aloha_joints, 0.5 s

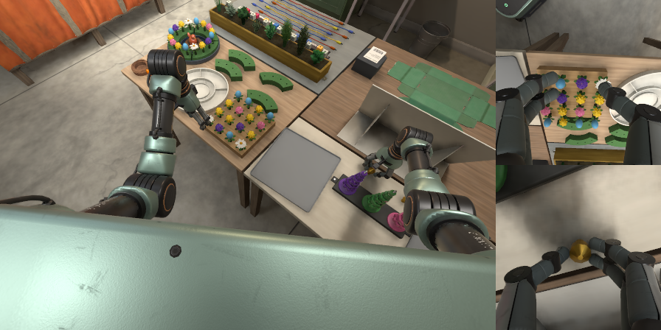R joints 31 23 39 21 -72 -58, 524 -470 30, 0 0 -100, 78 63 0, 24, tips 0 -20 146, 12 21 146, -12 20 146. L joints 26 2 91 6 -111 -124, 557 230 229, 9 -7 -99, 59 81 -1, 50, tips 0 34 146, 12 -33 147, -12 -33 147. Torso joints 875. Base. Camera 116 6 815, 43 5 -90, 10 -99 0
[0.451, 0.030, 1.584, 0.108, -1.941, -2.170, 0.40, 0.000, 0.034, 0.146, 0.012, -0.033, 0.147, -0.012, -0.033, 0.147, 0.535, 0.407, 0.678, 0.368, -1.264, -1.010, 0.19, 0.000, -0.020, 0.146, 0.012, 0.021, 0.146, -0.012, 0.020, 0.146, 0.875, 0.000, 0.000, 0.000]

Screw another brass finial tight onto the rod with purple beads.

[0.450, 0.030, 1.586, 0.109, -1.941, -2.170, 0.40, 0.000, 0.034, 0.146, 0.012, -0.032, 0.147, -0.012, -0.032, 0.146, 0.507, 0.417, 0.754, 0.377, -1.311, -0.998, 0.04, 0.000, -0.008, 0.142, 0.012, 0.014, 0.144, -0.012, 0.013, 0.144, 0.875, 0.000, 0.000, 0.000]
